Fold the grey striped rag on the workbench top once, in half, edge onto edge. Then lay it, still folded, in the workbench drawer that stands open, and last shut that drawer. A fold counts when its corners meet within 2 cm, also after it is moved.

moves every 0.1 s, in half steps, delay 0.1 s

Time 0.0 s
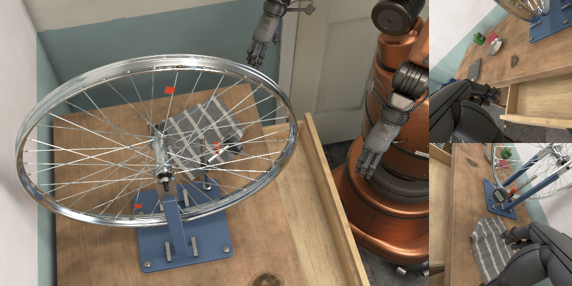C557 R523788511499600500443500418080t513490603i518589604m503590605r489590602e588688538 L580789426500600499557500582081t513510603i518411604m503411605r489410602e637700495

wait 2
Ri501500500r500491501
Rm501500500r500464495
Ri502500500m502500500r502446473
Rr502455456
Rr502478459
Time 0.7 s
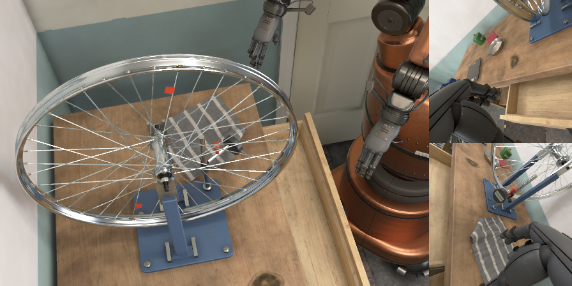C557 R523788511499600500443499418080t513490603i519589604m505590605r490545589e588688538 L580789426500600499557501582081t513510603i518411604m503411605r489410602e637700495

Rr501496477
hold
Rt500501500i500499500m500499500r500500497
R496506495498506501500t500512501i500485501m500488500
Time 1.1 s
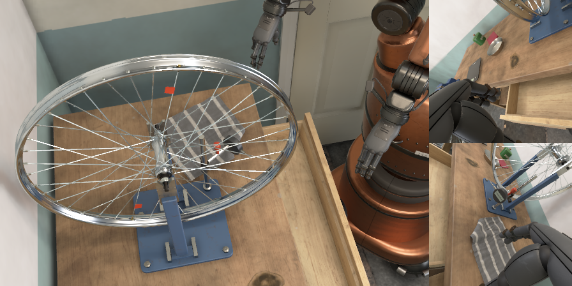C557 R523788511499600500443499418080t513489603i520589604m505590605r492534557e588688538 L580789426500600499557500582081t513510603i518411604m503411605r489410602e637700495

R492514486498514504500
R488520481498518507500t500515501i500487500m500488500
R487524477498520507500t500512500i500489500m500488500
R486526478498524507500t500512500i500495500m500488500
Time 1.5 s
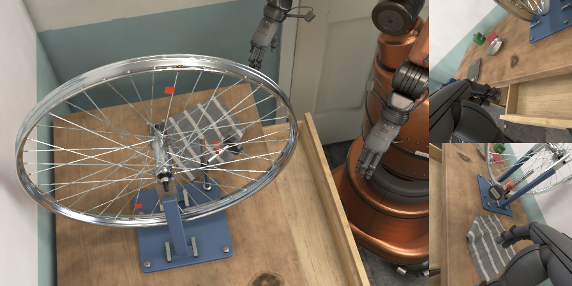C557 R521791508497600498436496423062t513501604i520574605m505578605r491534555e586689539 L580789426500600499557500582081t513510603i518411604m503411605r489410602e637700495

R488522481498522507500t500506500i500495500m500495500
R491520485499518506500t500504500i500497500m500495500
R492518483498516504500t500504500i500497500m500498500
R492516483498514504500t501514498i500493499m500493498r500500498
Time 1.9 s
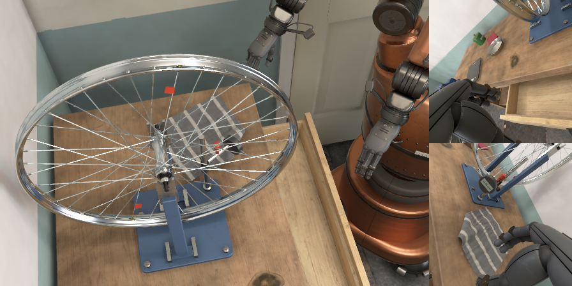C557 R518796504492600498425492434044t513511605i520568605m505569605r491534555e581691541 L580789426500600499557500582081t513510603i518411604m503411605r489410602e637700495

R492516486498516504500t500505500i500497500m500497500r500500499
R489520483498518507500t500498500i500501500m501500500r500500501
R487524480498522507500m500502501r500500501
R486528478499524506500i500502500
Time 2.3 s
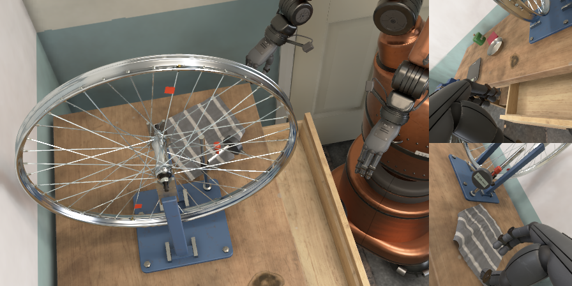C557 R516801499487599497417488446035t513517604i520564605m506565605r491534555e573696543 L580789426500600499557501582081t513510603i518411604m503411605r489410602e637700495

R482534476499530508500
R481538472499534511500
R480540468497534510500
R480538468497534510500
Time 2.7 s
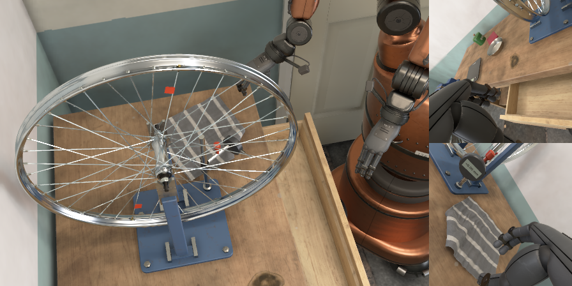C557 R512809494481598499408481466039t513513604i520566605m505565605r491534555e559705540 L580789426500600499557501582081t513510603i518411604m503411605r489410602e637700495

R480538468497534510500
R479538466497534510500
R479538466497534512500e438572457
R479538466497534512500e444574455
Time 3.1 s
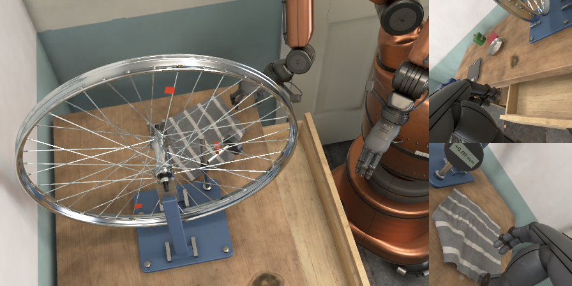C557 R507816487475597501404476488039t513513604i520566605m505565605r491534555e548715534 L580789426500600499557501582081t513510603i518411604m503411605r489410602e637700495

R479538466496534511500e455572449
R481536466497532510500e467566447
R486528475499526508500
R489518483498518507500
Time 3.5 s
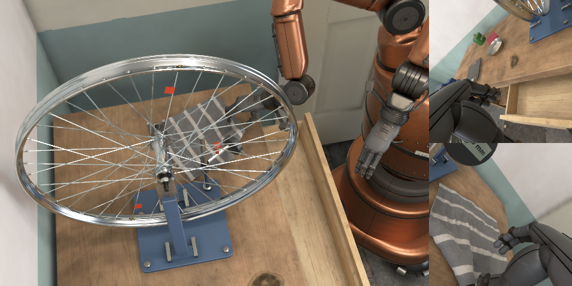C557 R503825480469595506406468514039t513513604i520566605m505565605r491534555e538730523 L580789426500600499557500582081t513510603i518411604m503411605r489410602e637700495

R495508491
hold
R501500502500500500500
hold
hold
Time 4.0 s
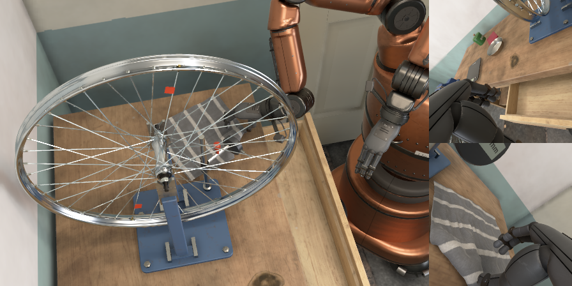C557 R501827478467594508409466522039t513513604i520566605m505565605r491534555e536735519 L580789426500600499557500582081t513510603i518411604m503411605r489410602e637700495

R500500497t500502500i500499500m500499500
R500512487500500497500t500504500m500498500
R500524477499500496500t500509499i500496500m500496499r500500498
R498528478499500496500t500503500i500499500m500499500r501500500
R498528484t500498500i500499500r500500501
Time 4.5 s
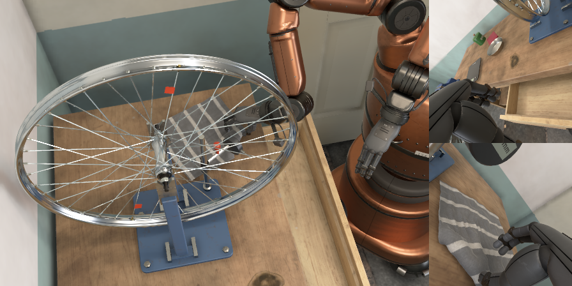C557 R501830475468595508408467522034t513517604i520564605m505564605r491534555e535738517 L580789426500600499557501582081t513510603i518411604m503411605r489410602e637700495

R498528491499500498500r500500501
R499524496
R499514498
hold
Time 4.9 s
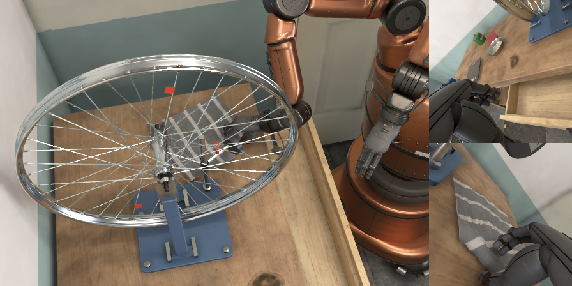C557 R501836473470595507408469522034t512516604i520563605m505563605r492534555e534743515 L580789426500600499557500582081t513510603i518411604m503411605r489410602e637700495

hold
Rt501498501
Rt501503501i500495500m500495500
R498506501500500497500t501504501
R498508501499500496500t501504500m500495500
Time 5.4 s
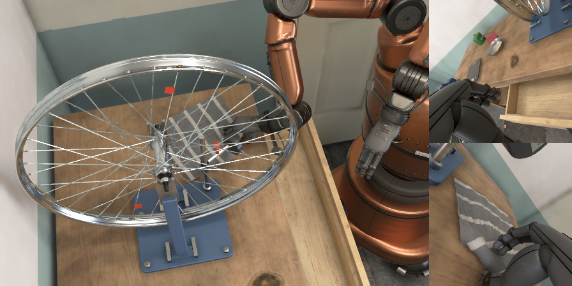C557 R501836472470595507407469522033t512517604i520563605m505563605r492534555e534743515 L580789426500600499557501582081t513510603i518411604m503411605r489410602e637700495

R497508502498500494500t501505500i500495500m500495500
R497508502499500493500t501505500i500495500m500495500
R497506502499500493500m500495500
R497506502498500494500t501504500i500495500m500495500
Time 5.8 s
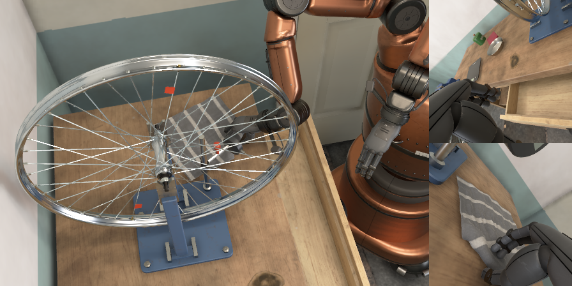C557 R501837472475597506406474522021t512522604i520556605m505556605r492534555e534742516 L580789426500600499557501582081t513510603i518411604m503411605r489410602e637700495

R497506502498500494500t501504500i500495500m500495500
R497506502499500496500i500495500m500495500
R498506501500502497500t500504500i500495500m500495500
Rt500504500i500495500m500495500e496508505
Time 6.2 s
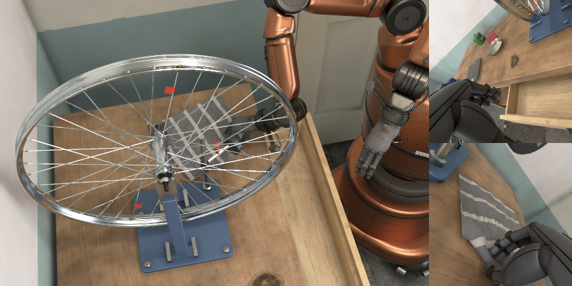C557 R501837472479598504405479522011t512526604i520551605m505550605r492534555e534741517 L580789426500600499557501582081t513510603i518411604m503411605r489410602e637700495

R498504501500500500500t500504500i500495500m500495500
Rt501504500i500494500m500494500
R500502503t500504500i500494499m500494499
R498496501t500504500i500494498m500494499
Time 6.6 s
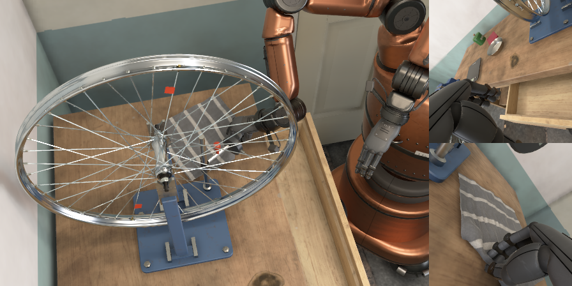C557 R501837472480598505405479523001t512531604i520544606m505544606r492534555e534742518 L580789426500600499557501582081t513510603i518411604m503411605r489410602e637700495

R496482501499500496500t500505500i500494498m500495499
R491466502497500490500t500506500
R486458505493498485500t501507498i499499500
R485456507492496483500t502514495i497496498m499492496r500500498
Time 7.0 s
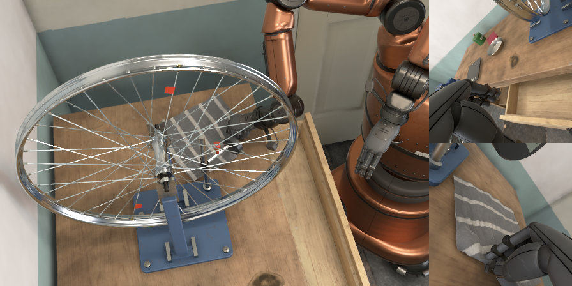C557 R500834473483599504404483523000t512530606i521540605m506542606r492534555e535738520 L580789426500600499557500582081t513510603i518411604m503411605r489410602e637700495

R483460508491496485500t503521492i496492497m498489494
R484468505490496487500t503522492m498488494r500500497
R491482502492496493500i497491497
Rr500500498
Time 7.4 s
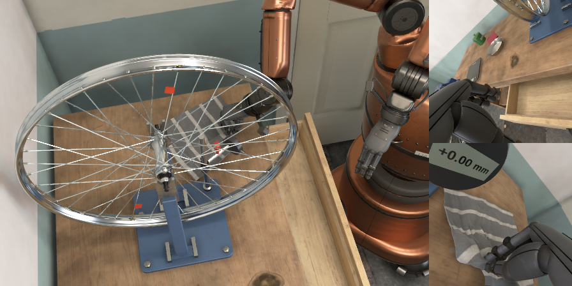C557 R497825474495600497402495520000t512531605i519540605m507541606r492534553e538729527 L580789426500600499557500582081t513510603i518411604m503411605r489410602e637700495

Rr500500498
Rt503522491r500500498
Rr500500498
Rr500500498
Rr500501498
R501500502r500501498
hold
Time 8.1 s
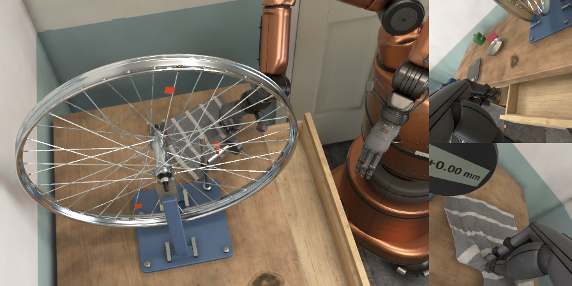C557 R496825474495600495402496520000t512531606i518540605m506541607r492535548e538729528 L580789426500600499557500582081t513510603i518411604m503411605r489410602e637700495

Rr500501499
Rr500501499
hold
R497508502495500496500r500501499
R495524506481500492500
R490534510473500491500e490524543
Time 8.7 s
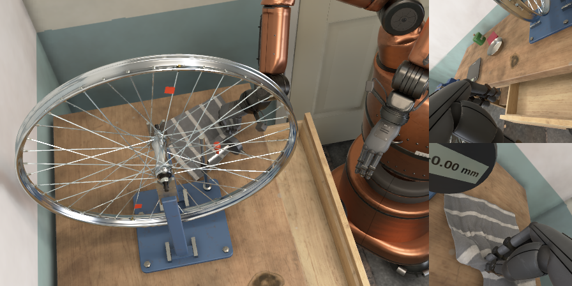C557 R496826474497600492402499520000t512531606i518540605m506541607r492536547e538729528 L580789426500600499557500582081t513510603i518411604m503411605r489410602e637700495

R480532513475498494500e489530544
R471526515482496499500
R470522513488496504500
R477514510494496505500
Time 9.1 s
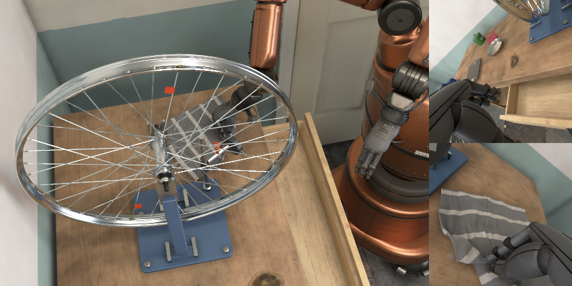C557 R491833476500597476402505517000t512531606i518540605m506541607r492536547e536735537 L580789426500600499557501582081t513510603i518411604m503411605r489410602e637700495

R491506505
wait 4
R500498500
R499498498
hold
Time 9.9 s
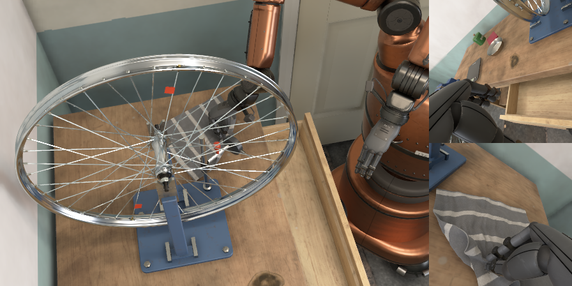C557 R489834477499597474401504516000t512531606i518540605m506541607r492536547e536737538 L580789426500600499557500582081t513510603i518411604m503411605r489410602e637700495

hold
hold
R515492496506500498500
R527486492510500497500
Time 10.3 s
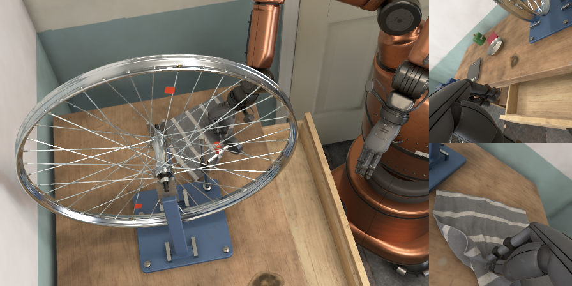C557 R490834477500597476401504516000t512531606i518540605m506541607r492536547e536736537 L580789426500600499557500582081t513510603i518411604m503411605r489410602e637700495

R533490487515500496500
R535500486516500498500
R530506487517500499500
R525512490517498502500
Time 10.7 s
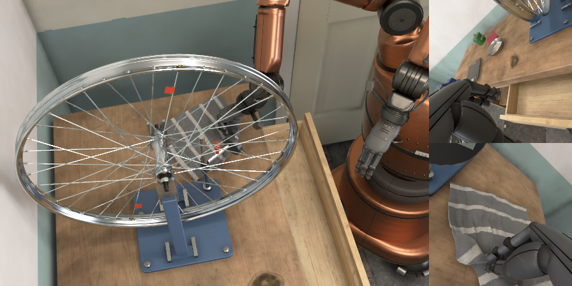C557 R496833475501599485401504517000t512531606i518540605m506541607r492536547e536734533 L580789426500600499557500582081t513510603i518411604m503411605r489410602e637700495

R522516493515498503500
R518516494514500502500
R509508495508500501500
hold
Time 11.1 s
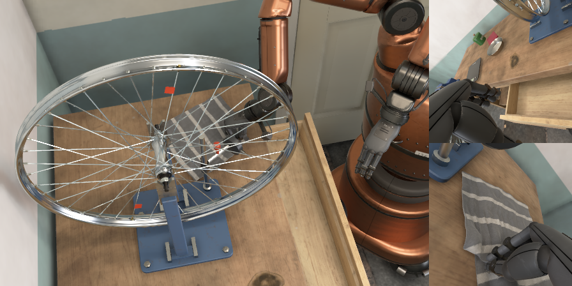C557 R500836473500600496401500516000t512531606i518540605m506541607r492536547e535736526 L580789426500600499557500582081t513510603i518411604m503411605r489410602e637700495

hold
hold
R500504500503500500500t502518493i499494498m498492495r500500501
R500508500504500499500t501504497i502507501m500505498r500499504
R502506499t501487499i502519501m500520499r500500505
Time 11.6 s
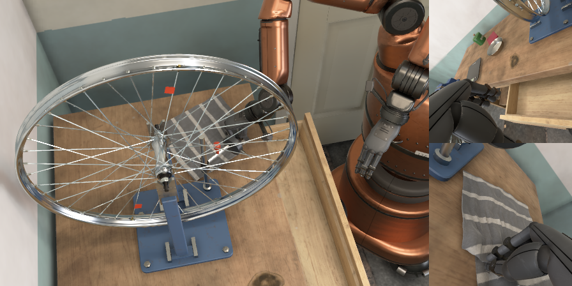C557 R500837473500600498401500516000t512531605i519540605m504541606r492536547e535737525 L580789426500600499557500582081t513510603i518411604m503411605r489410602e637700495

R504502499t501480499i502527501m502524499r500498507
R506500501t501479500i500522499m501521499r500498506e498506504
R506500501t500488500i499518498m500513499r500499503
R504500499i498511498m500505500r500499502
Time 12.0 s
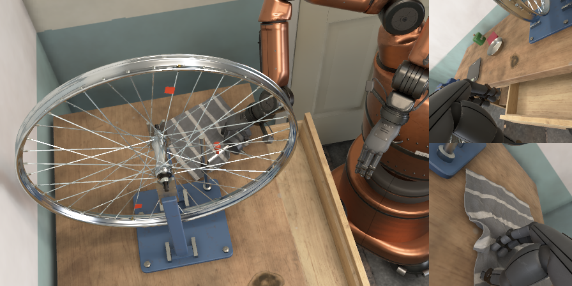C557 R501837473500600498401500516033t513516604i521562606m506563605r492534554e535737525 L580789426500600499557500582081t513510603i518411604m503411605r489410602e637700495

R504500499i499505499m500501500
R506500498i500498501m500499501
R506500501i501495501
R506500501
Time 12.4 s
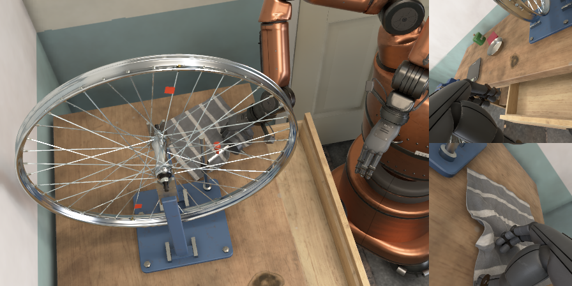C557 R502838473500600498401500516044t513512604i519570605m506567605r492533556e535737525 L580789426500600499557500582081t513510603i518411604m503411605r489410602e637700495

R504500499
R504500499
R504500499
R506500498
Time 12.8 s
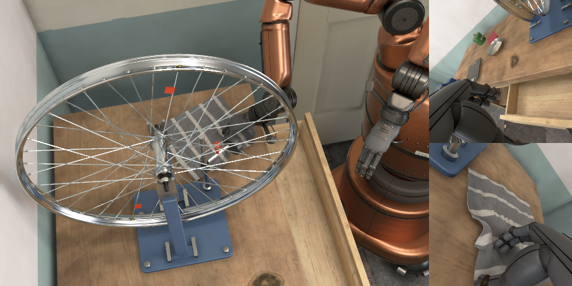C557 R503838473500600498401500516042t513512604i520567605m505567605r492533556e535737525 L580789426500600499557500582081t513510603i518411604m503411605r489410602e637700495

R507500499
R506500501
R504500499
R504500499
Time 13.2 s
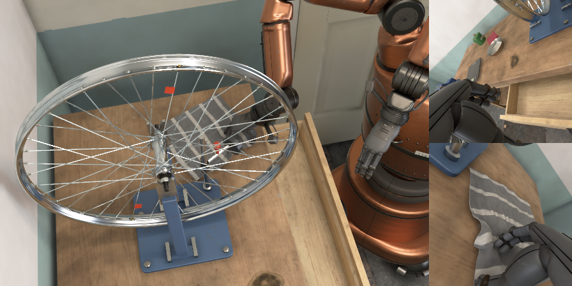C557 R504838473500600498401500516042t513512604i520567605m505567605r492533556e535737524 L580789426500600499557500582081t513510603i518411604m503411605r489410602e637700495

R506500501
R506500501m499499500
R504496499
R502478499
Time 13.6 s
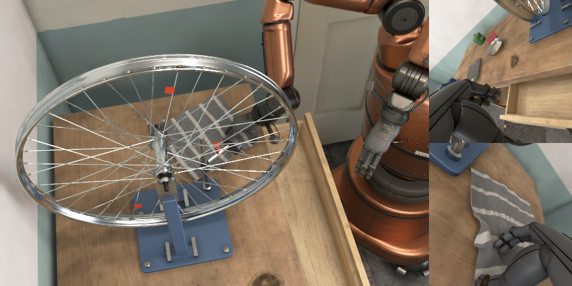C557 R505838473500600498401500516042t513512604i520567605m505567605r492533556e535737524 L580789426500600499557500582081t513510603i518411604m503411605r489410602e637700495

R497458502498498501500
R482448519496490501500m501501500
R464450535490480500500e524452560
R446460544487472500500e524462567
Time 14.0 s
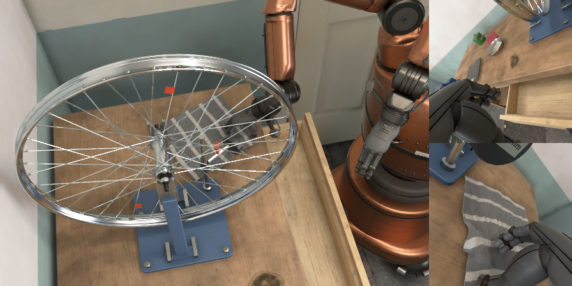C557 R503829475499600496401500511042t513512604i520567605m505566605r492533556e539728531 L580789426500600499557500582081t513510603i518411604m503411605r489410602e637700495

R434474546490470500500e520476558
R421486536494472499500e508496537
R413496525500474500500
R408506518504476502500
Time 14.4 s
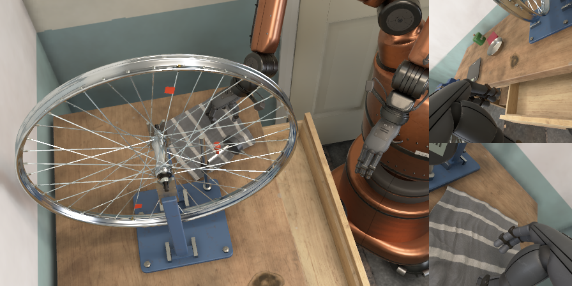C557 R487824484501600490401500489043t513512604i520567605m506567605r492533556e541726539 L580789426500600499557501582081t513510603i518411604m503411605r489410602e637700495

R407508514505478504500
R412508510507480502500e478536479
R416508509507480502500e477546487
R415510508507480502500e472572509
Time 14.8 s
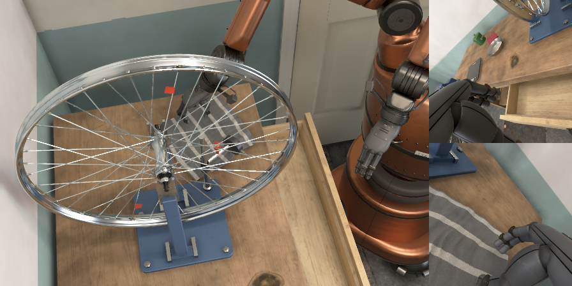C557 R467825487501600495404500473043t513512604i520567605m506567605r492533556e536734536 L580789426500600499557501582081t513510603i518411604m503411605r489410602e637700495

R412508507507480502500e472594522
R426508512506482501500
R445506510504486502500
R468500505502492503500
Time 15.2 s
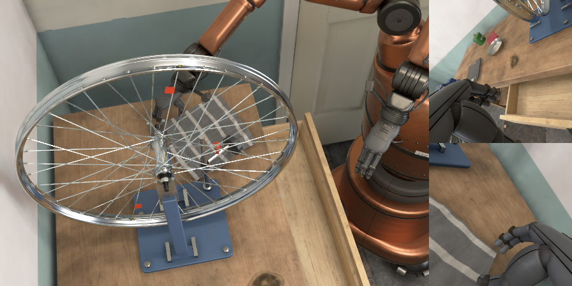C557 R452827489501600499408501462043t513512604i520567605m506567605r492533556e532749539 L580789426500600499557500582081t513510603i518411604m503411605r489410602e637700495

hold
R498498501501498502500
hold
hold
